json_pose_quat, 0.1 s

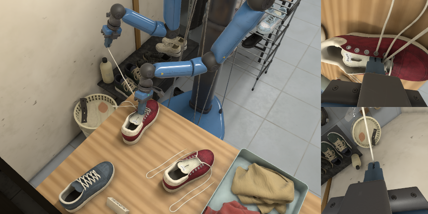R 314 -462 986, 22 -28 -93, 88 -36 32, 3. L 526 -84 885, 42 9 -90, -91 4 -42, 2. Base. Camera 1162 424 2039, -50 -31 -81, -55 84 2
{"right": {"position": [0.314, -0.462, 0.986], "rotation": [0.182, 0.823, 0.538, 0.017], "gripper": 0.003}, "left": {"position": [0.526, -0.084, 0.885], "rotation": [0.185, -0.683, 0.696, -0.118], "gripper": 0.002}, "base": [0.000, 0.000, 0.000]}

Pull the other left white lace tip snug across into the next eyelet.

{"right": {"gripper": 0.000}, "left": {"position": [0.526, -0.081, 0.886], "rotation": [0.212, -0.686, 0.690, -0.089], "gripper": 0.000}, "base": [0.000, 0.000, 0.001]}
